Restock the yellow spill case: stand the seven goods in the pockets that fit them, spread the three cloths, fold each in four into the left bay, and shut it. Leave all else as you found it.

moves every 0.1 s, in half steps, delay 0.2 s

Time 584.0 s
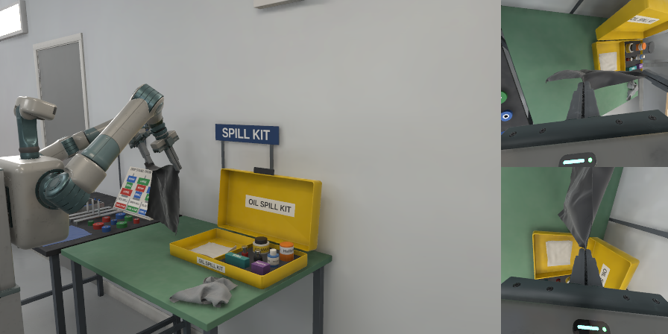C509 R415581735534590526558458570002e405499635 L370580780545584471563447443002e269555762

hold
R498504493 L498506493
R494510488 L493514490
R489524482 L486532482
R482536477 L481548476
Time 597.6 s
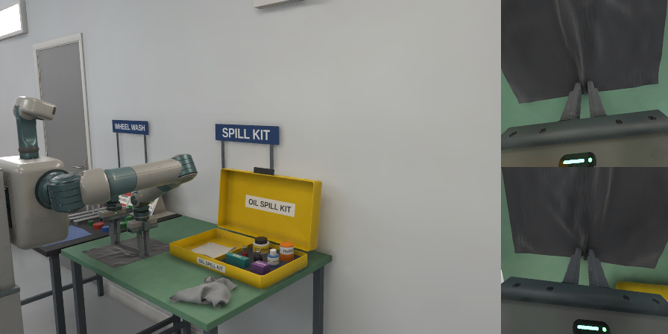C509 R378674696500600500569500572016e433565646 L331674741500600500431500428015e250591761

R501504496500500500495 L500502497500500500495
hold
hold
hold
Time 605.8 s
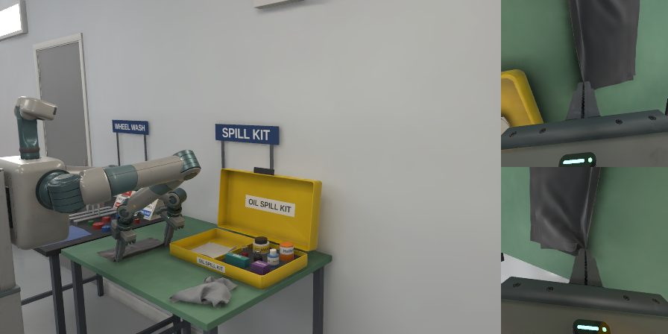C509 R353672683472593525569537438002e436560642 L396672731472593526431462562002e335588735

L497498500
hold
hold
R497500498500500500516 L498498499500500500516
hold
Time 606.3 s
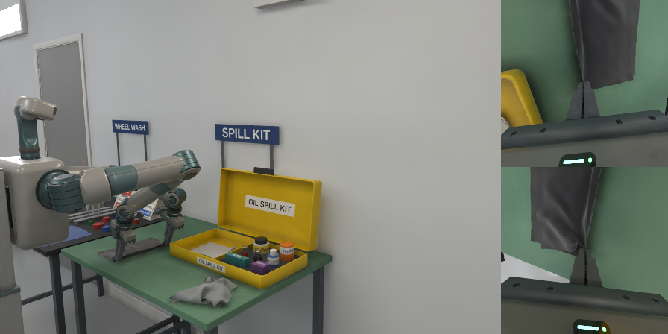C509 R352672684472593525569537438002e436560642 L396672732472593526431462562002e334588735

hold
hold
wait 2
R502492497 L500490497
R506484492 L505482494
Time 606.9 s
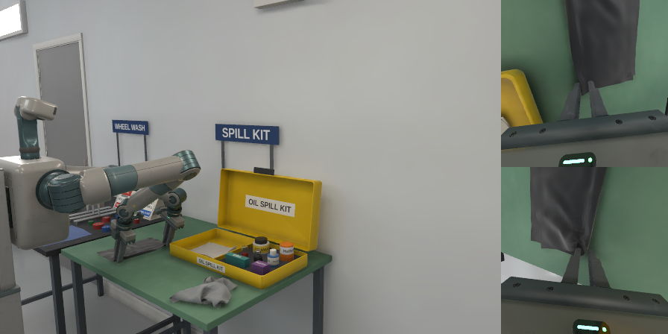C509 R352672683472593525569537438018e436561642 L396672732472593525431462562018e334588735

R512470487e509470482 L509470487
R514462481e509460477 L513462482
R517458480501500498500e514466471 L513458482500498500500
R517460483501498498500e522478464 L507460483498496499500
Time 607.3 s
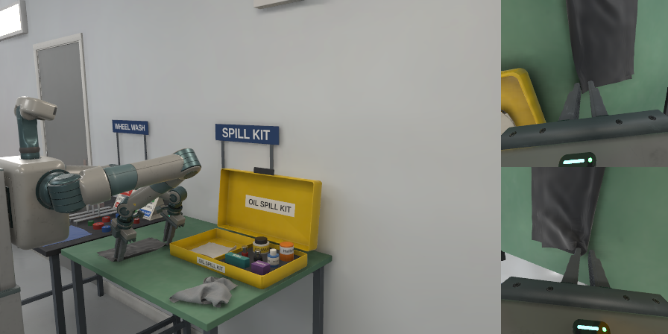C509 R354669682472593525569537438018e436559641 L397669731472593525431462562018e335587734

R518468489502492497500e519484467 L494466488500488497500
R518474496504486495503e515482473 L480472493499480494500
R517480500503480492500e507476483 L466478500499470492500
R516484502503476492500e501478488 L454482501497464490503
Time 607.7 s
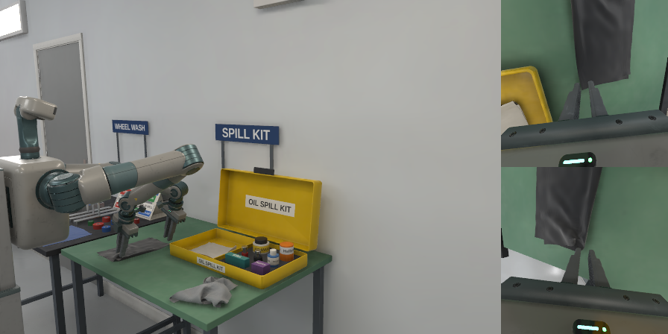C509 R357663680472593525571537440018e440554635 L398663728472593524429463560018e336583734

R516484505503474492500e500474490 L449482502497462490500
R519486504504472491500e505478486 L449482502499462492500
R519484504506472492500e501478488 L450482500499462492500
R519484504506472492503e501482488 L452482502499462492500
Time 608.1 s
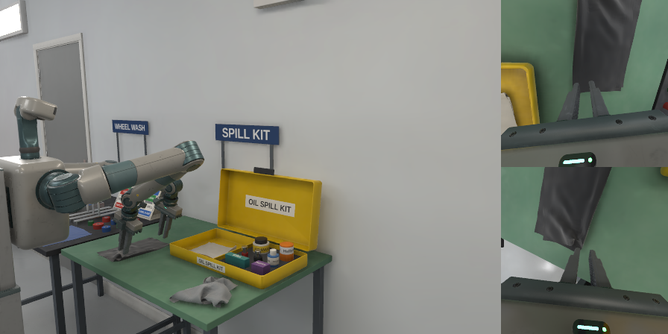C509 R360661680473593524580535451021e440551633 L392660729474595518416468545021e330582740

R519484504506474492500e501482488 L452482502497460490500
R518484503504474491500e505490486 L452482502497460490503
R518484503504474491500 L450482500497460490500
R519484504504472491500 L452482502499462492500
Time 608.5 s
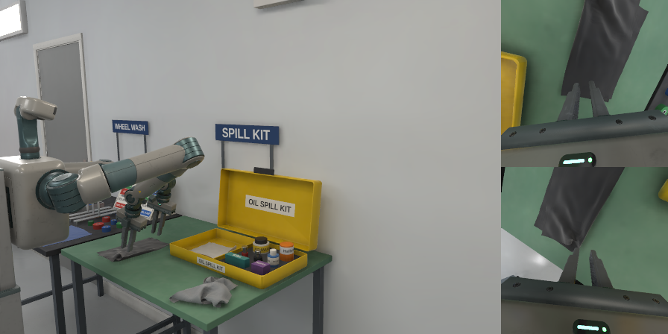C509 R364658681474594522588533465024e441547630 L384657729475596512407473525024e321582746

R520484503504472491500 L452482502499462492500
R520486503506474492500e500486490 L453482500500462490500
R520486503506474492503e504490488 L453482500498462489500
R519484504506474492500e504490488 L452482502497462490503
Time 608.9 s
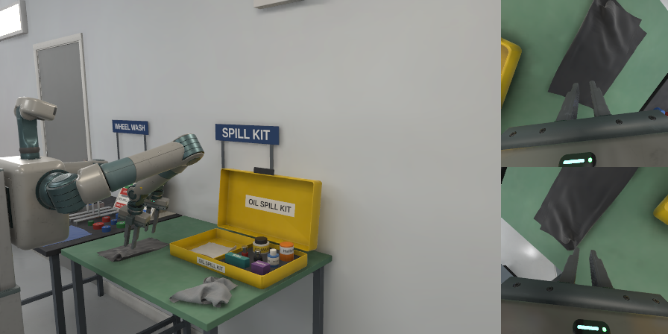C509 R367656682475595521594529480024e441544629 L376655730479598506402479504024e311582752

R519484504504472491500 L452480502497460490500
R519484504504472491500 L453480503497460490500
R519486504504472491500 L453482503499460492500e435494521
R520484503506474492500 L453482503499462492500
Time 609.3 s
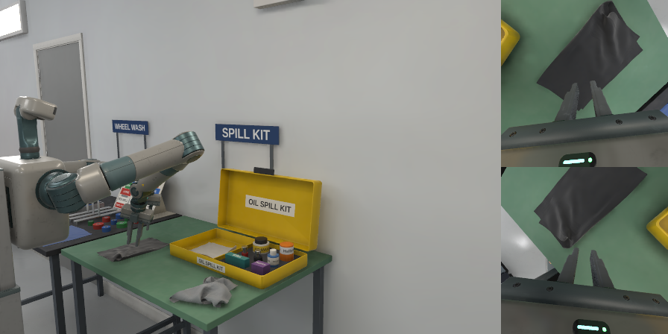C509 R371653683477595520597525496027e441542627 L369652730484599501403485483027e300582757

R520484503506474492503 L454480501499462492500
R519484501505474494500 L456480500497464490503
R518486503503476492500 L460484500499466492500
R515488503503480492500 L464486501498472493500
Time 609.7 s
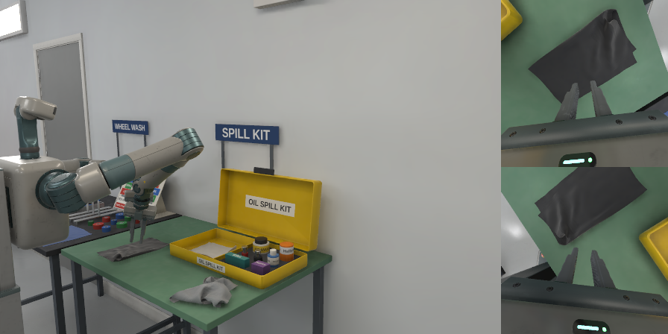C509 R374651684478596519597520511030e441539625 L361649731490599497408490462029e289581760

R510490503502486494500 L474490501499478494500
R507494500502490497500 L483492500500486497500
hold
L496496499
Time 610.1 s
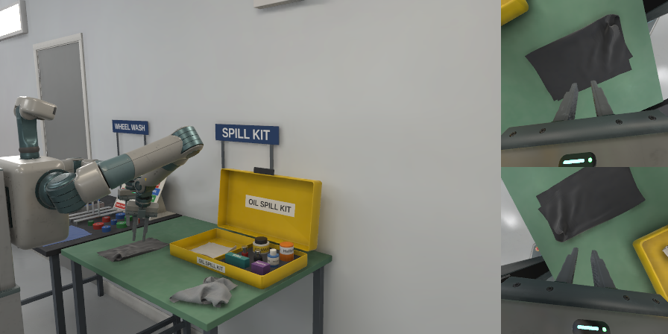C509 R376649684480596518596516522030e441537624 L356647731495600495415493448030e279581762

hold
hold
hold
L493502492500498500500
L488506486501496498494
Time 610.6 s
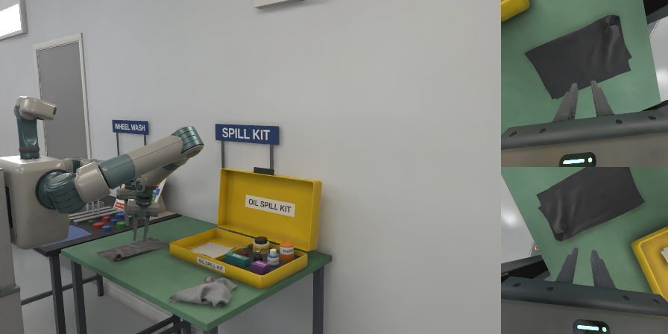C509 R377649685479596519596516524030e442537623 L355647732495600495416493446030e278580762

L476512472501494498500
L465520460501490498493
L452528444501488498500
L440536433502484497494
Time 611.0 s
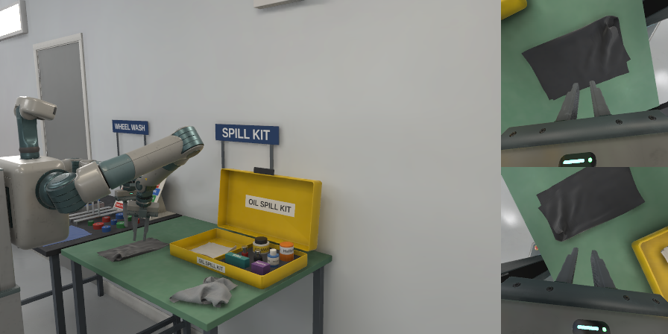C509 R377649685479596519596516524030e442537623 L353648729496600496417494444018e277581762

L433540426504482498500e467526501
L428540422504482498495
L429542421504482498500
L429542421504482498495
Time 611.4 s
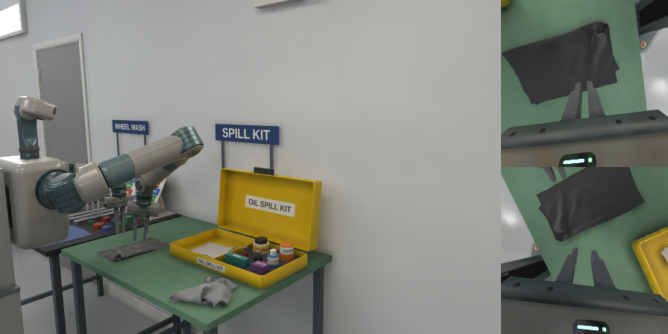C509 R377649685479596519596516524030e442537623 L343654719498600497423497437005e271585763

L434540424502482497500
L438538432501484498500
L450540446501488498500
L466542462
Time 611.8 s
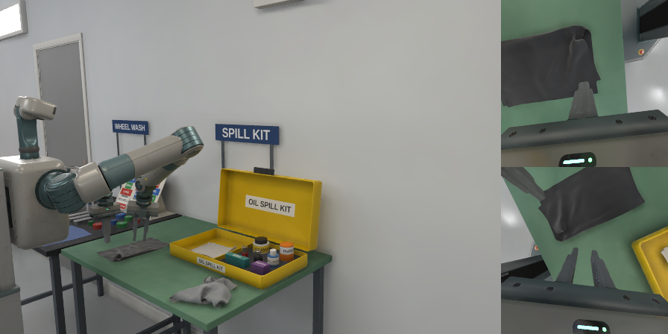C509 R377649685479596519596516524030e442537623 L332661707500600500430500429000e268591762

L481544476500496500500
L489544484
L496536492
L496528495
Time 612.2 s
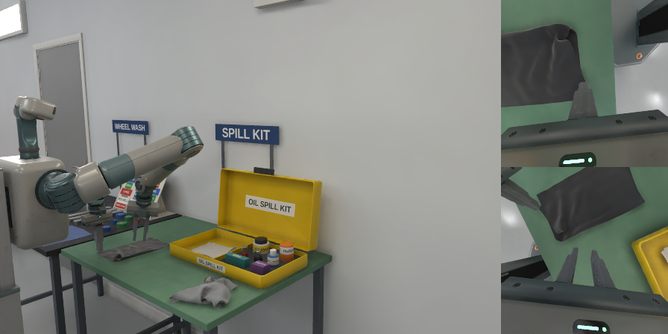C509 R377649685479596519596516524030e442537623 L326668701501600500433500426000e266598761

L500518497
L500514497
hold
R500498497
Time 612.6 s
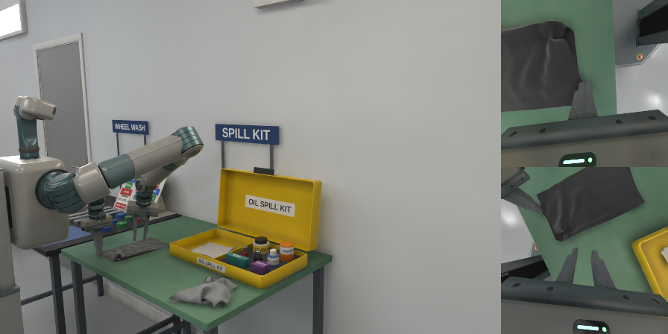C509 R377649685480596519596516524030e442537623 L326673700500600500433500426000e265601760

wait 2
L496502502
L491502506
L487502511
L483502513
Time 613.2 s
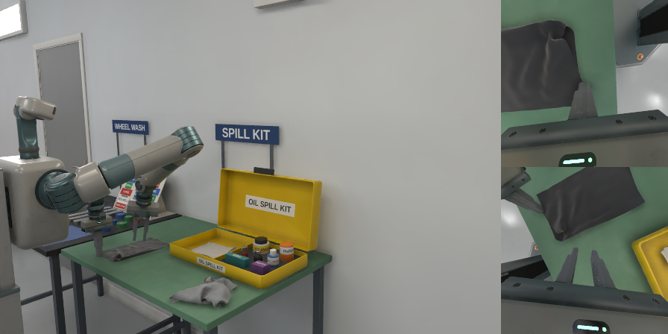C509 R377649684479596519596516524030e442537623 L326674700501600500433500426000e265602760

L483502513
L482502514
L482502514
L482502514
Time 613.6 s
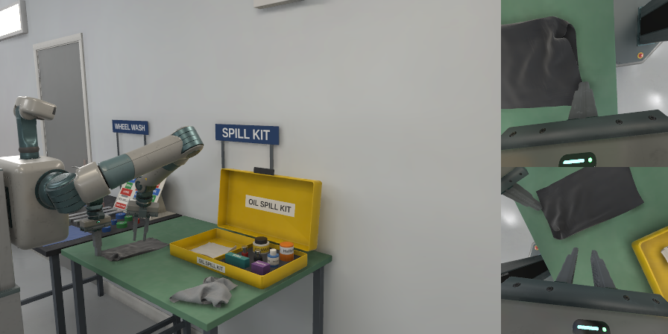C509 R377649684479596519596516524030e442537623 L324674703501600500433500426000e261601760

L485502514
L487502511
L490502507
hold
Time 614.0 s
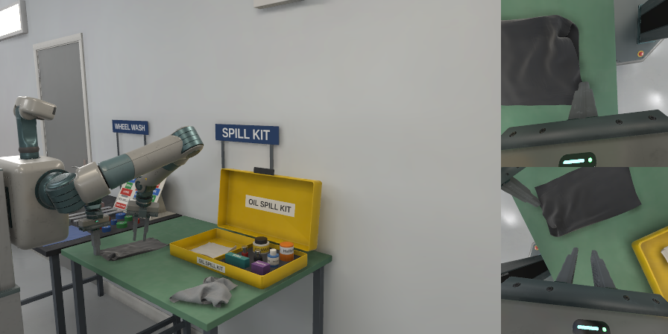C509 R377649684479596519596516524030e442537623 L321674705501600500433500426000e257600760

hold
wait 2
L498494499
L500484500
L501474498502496501500
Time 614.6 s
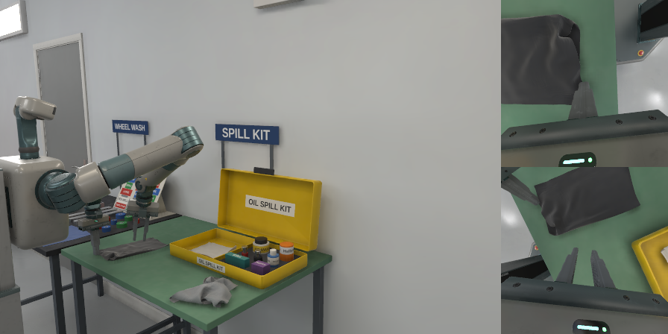C509 R377649684479596519596516524030e442537623 L320674706501600500433500426000e255599760

L504468498502492501510e515478506
L505474496500484503507
L504482498500476503500
L504488498498470503504
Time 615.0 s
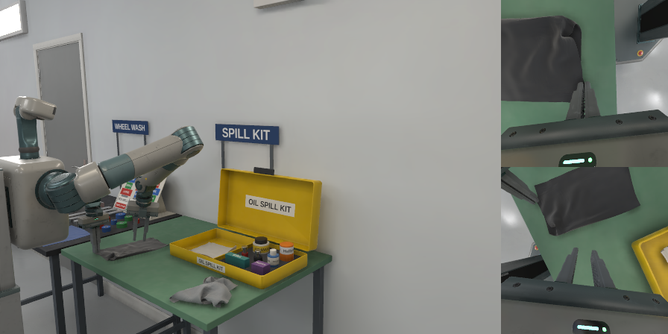C509 R377649685480596518596516524030e442537623 L321671706500600500434500425010e256598760

L502492497499468502505
L504492498499468502500
L504492495500468503503
L505492496499468504500
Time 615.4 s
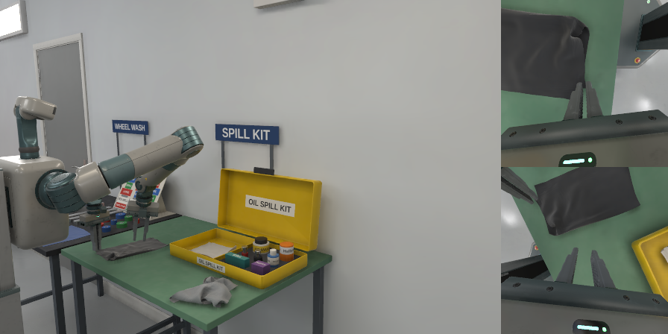C509 R377649685480596519596516524030e442537623 L321668706499600499446499416008e258596761

L505492496499470504500
L504492498500470503500
L504492498500470503505
L504492498499468502500
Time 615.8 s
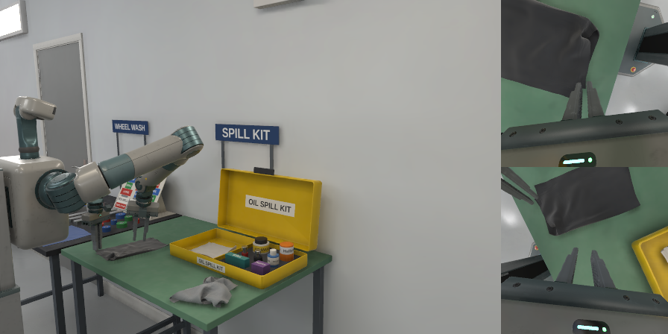C509 R377649684480596519596516524030e442537623 L322667706497600499462498407011e259597761

L505492496499468502500
L502492497499468502500
L504492495500468503505
L505490496499468504500
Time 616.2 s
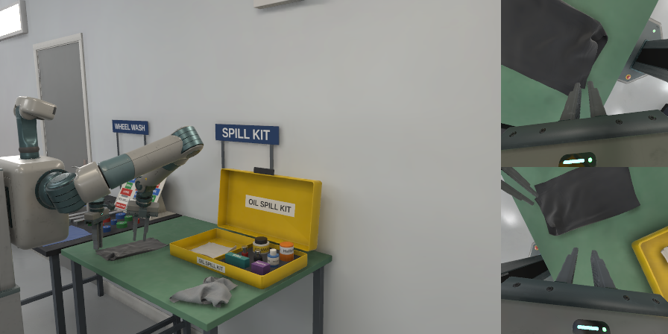C509 R377649684480596519596516524030e442537623 L323666706496600498479497402016e260597761

L505490496499470504500
L504492498500470503500
L502492497500470503505
L502492497499468502500
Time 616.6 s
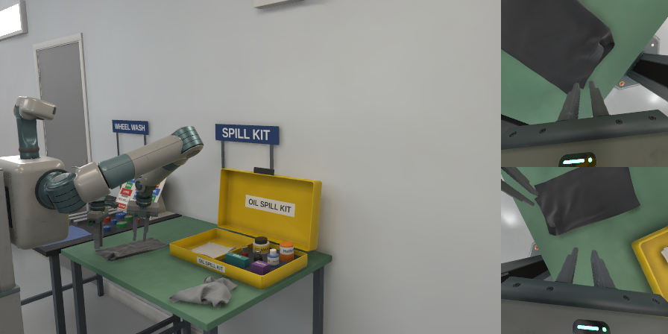C509 R377649684480596519596516524030e442537623 L324665705495600496497496400021e261598761

L505492496499468502500
L505492496499468502500
L505492496500470503505
L504492495499468504500e505494504
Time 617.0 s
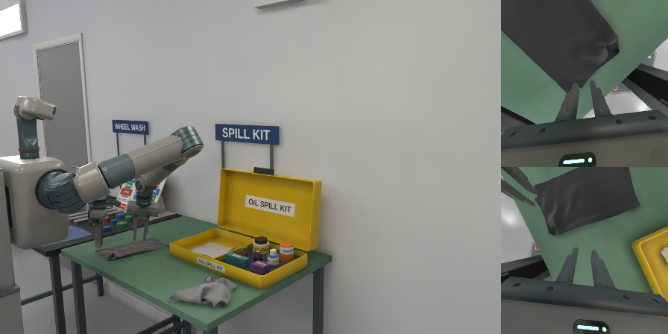C509 R377649684480596519596516524030e442537623 L324664705494600495515496401026e262598761

L505492496499468504500
L505492496499470502500
L502492497499472502503
L502492497499478502500
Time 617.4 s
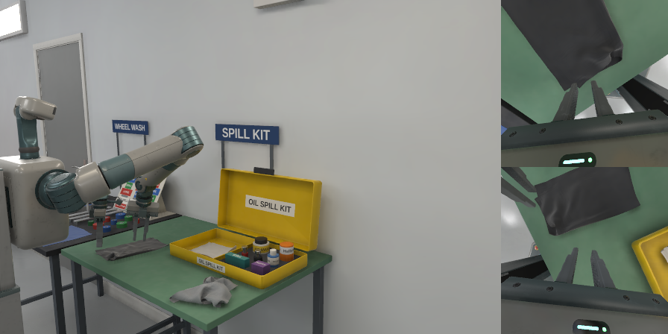C509 R377649685480596519596516524030e442537623 L325663705493600494533496406031e263597761

L501494498499484502500
hold
hold
hold
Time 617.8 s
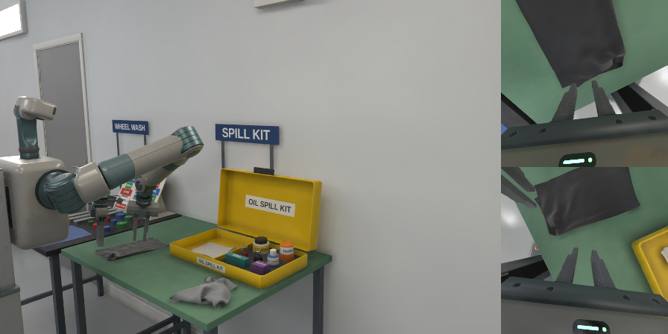C509 R377649685480596519596516524030e442537623 L326662705493599492546496411034e263597761

hold
hold
hold
L501500496
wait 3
L500498497
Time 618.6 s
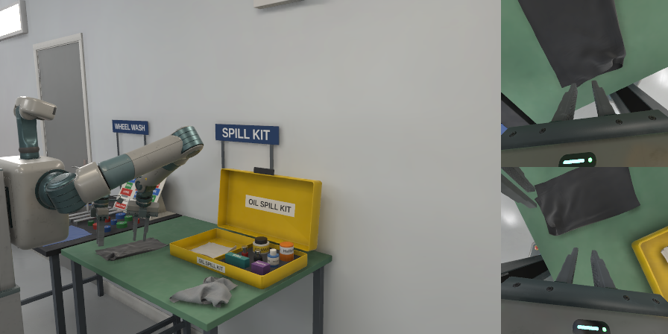C509 R377649685480596519596516524030e442537623 L326662705493599492547496412034e263597761

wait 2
R497500498 L500498497503504500500
R491500498503498500497 L498498499501508498497
R484504498503496500500 L498498499501514498500
R478506499506492499500e494504515 L496500499501520498500
R473508500506492499500e490504520 L496500499501526498500
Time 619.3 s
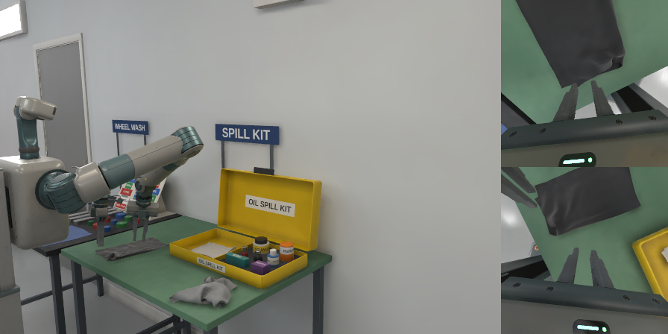C509 R376649685479596519596516524027e441537623 L326662705493599492545496411031e263597761

R470508500507490500497 L496500499501530498496
R468508499507490500500 L496500499500530497500
R468508499507490500500 L494500498500530497500
R468508499507490500500 L494500498501530498500
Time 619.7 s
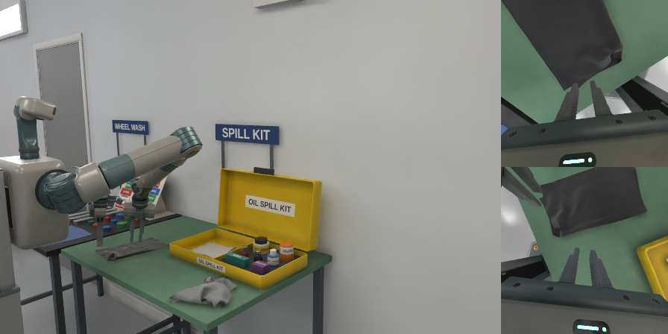C509 R372651685479595521594514530024e440537626 L325662705493600494531496405027e263597761

R467508501508490499496 L494500498501532498495
R467508501508490499500 L496500499501532498500
R467508501508490499500e491514523 L496500499500532497500
R466508500507490500500 L496500499501532496500
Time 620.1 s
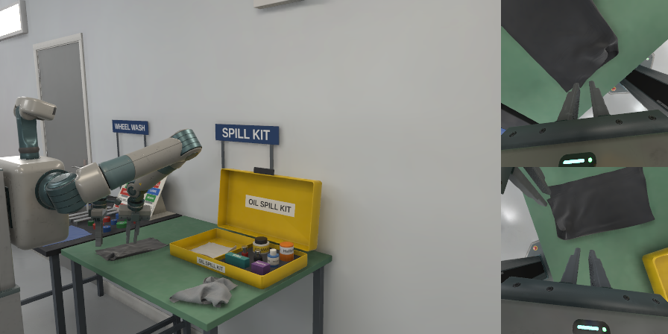C509 R367652685478595524593513536020e439540629 L324662705494600495514496401022e263597761

R466508500507490500496 L496500499501532496496
R467510498507490500500 L495500496502530497500
R468508499507490500500 L495500496501530498500
R468508499507490500500 L497500498501530498500
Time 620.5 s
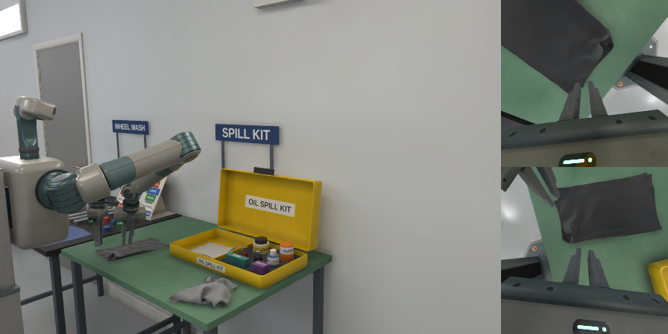C509 R361654686477594526590511541016e438542633 L324663705495600496496496400018e262596761

R468508499507490500496 L496502499501532498495
R468510499508490499500 L496502499501532498500
R468510499508490499500e488522523 L496500499501532498500
R467508501507490500500e489520522 L496500499500532497500
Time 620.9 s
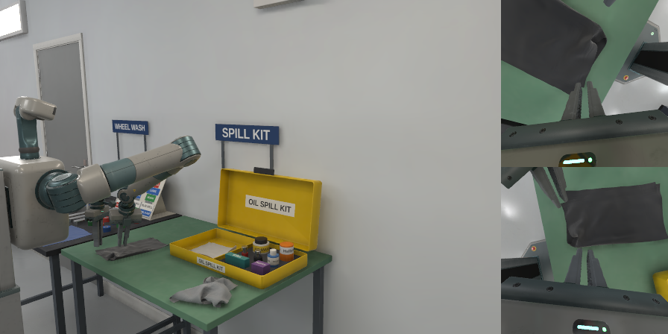C509 R356656686475593528588509547012e437547636 L323663705495600498478497402013e262596761

R467508501507490500497 L496500499500530497496
R468508499507490500500 L494500498500530497500
R467508498507490500500 L496500499502530497500
R468508499508492499500 L497500498502532497500
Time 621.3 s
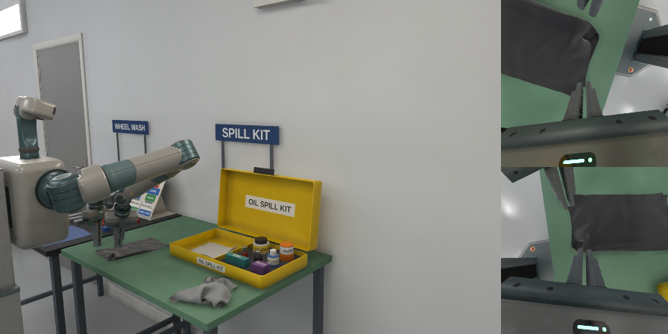C509 R351657687474592531585507552008e436550639 L322663705496600498461497408008e261595761

R467508498508490499500 L497500498502532497500
R468510499508490499500 L497500498501532498500
R468508499507490500492e486522519 L496500499500532497492
R468508499507490500500 L496500499500532497500
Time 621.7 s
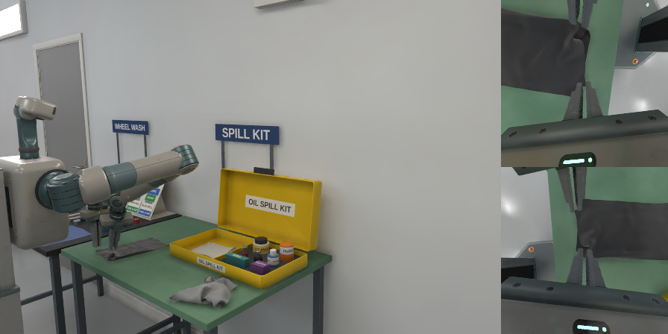C509 R346659687473590533582504557008e435555642 L322664706498600500445499417008e260595761

R468508499507490500500 L496500499500530497500
R468512499506492499500 L495502496501528498500
R470516500506492499500 L495508496501526498500
R475526504 L495518496501518498500
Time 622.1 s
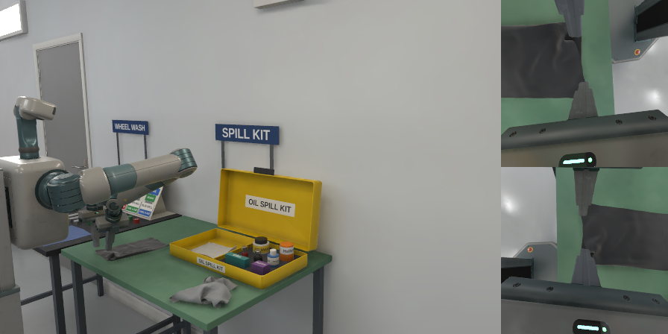C509 R341661687471589535579502562000e432559646 L321664706499600500431499428000e258594761

R480534507503496500500e487540518 L495526496501512498500e494506498
R483540510e487542518 L498534496e495514496
R486540509e487542515 L498534496
R490536507e493538510 L498530496
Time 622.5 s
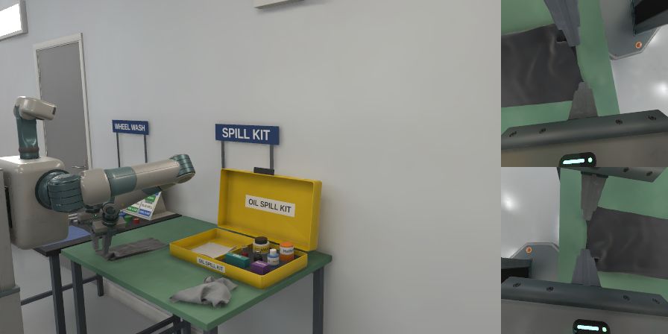C509 R337665688470589536577500564000e430565649 L320667706500600500424500435000e257595761

R494528505e495528506 L500522497
R496520502e499522502 L500516497500500500500
R497514500e499514502 L501514496
R498508499e500510500
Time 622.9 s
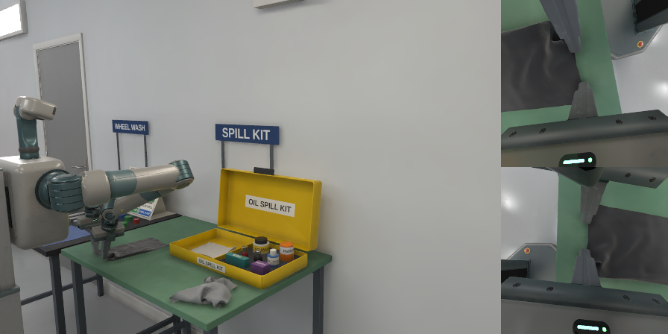C509 R335671690470589535577500564000e428571651 L320672706500600500423501436000e256598760

Re499500502
hold
R500502497
hold
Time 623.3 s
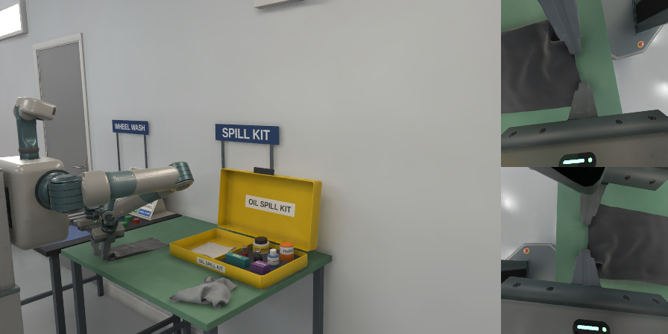C509 R335672690470588536577500564000e428573652 L320674705500600500423501436000e256599760

hold
L496500499
L492500501
L488500503
L486500505
L485500507
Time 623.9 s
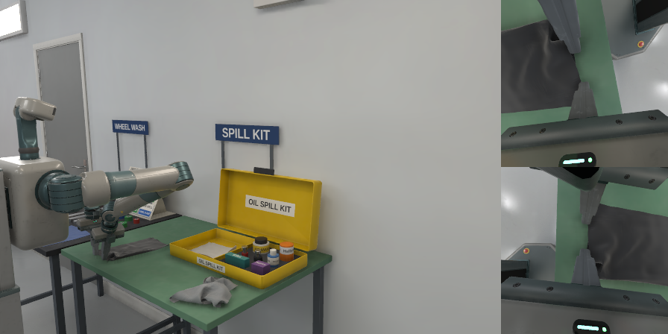C509 R335672690470588536577500564000e428573652 L320674706501600500423501436000e256599760

L487500508
L487500511
L487500511
L489500512
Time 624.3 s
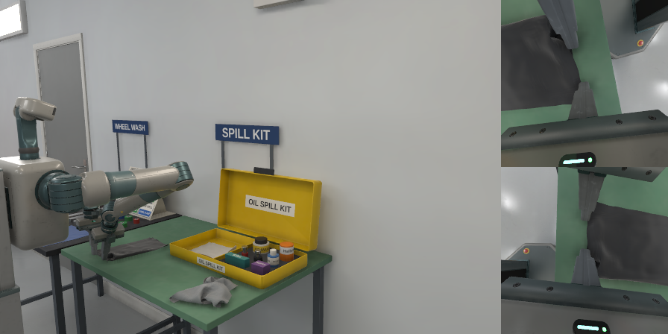C509 R335672690470588536577500564000e428573652 L318674707501600500423501436000e252598760

L489500512
L489500512
L490500510
hold
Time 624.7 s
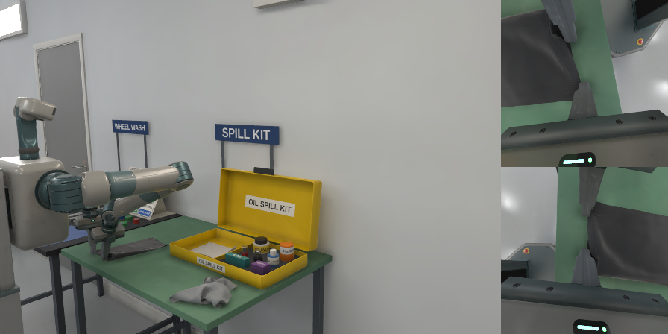C509 R335672690470588536577500564000e428573652 L316674709501600500423501436000e249597760

hold
hold
hold
R502496494 L500494500
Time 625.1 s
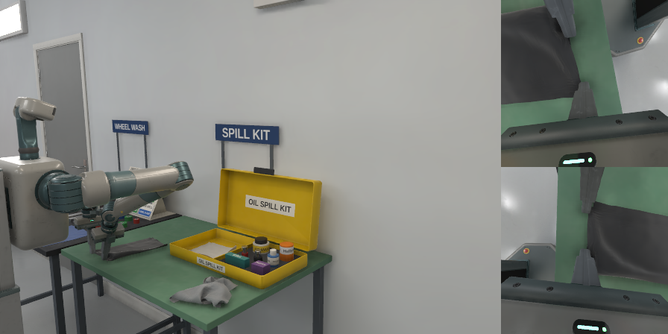C509 R335672690470588536577500564000e428573652 L315674710501600500423501436000e246597760

R502486491 L500486500
R505472486 L500474503
R511458486500500500510 L505462504500500500510
R525458493498500499508e511440486 L517460515495500496508
R538464506495500496517 L529464529490500493510
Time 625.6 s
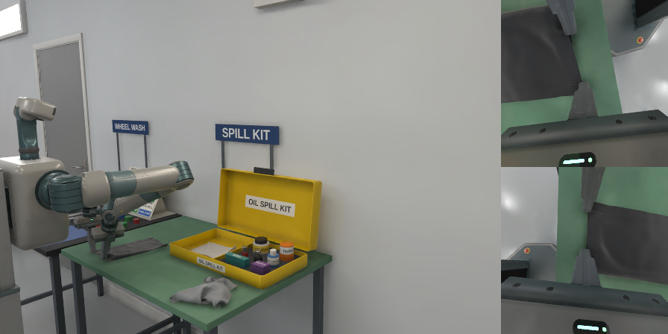C509 R335671690470589536577500564000e429572651 L315672711500600500423500436000e246596760

R558476525492500494500 L544474548482500487500
R574484542488502489510e489404494 L558482563479502482510
R585488550487502488500e474394501 L568484573477502478500
R588486555487502488511e476408499 L573484576475502477511
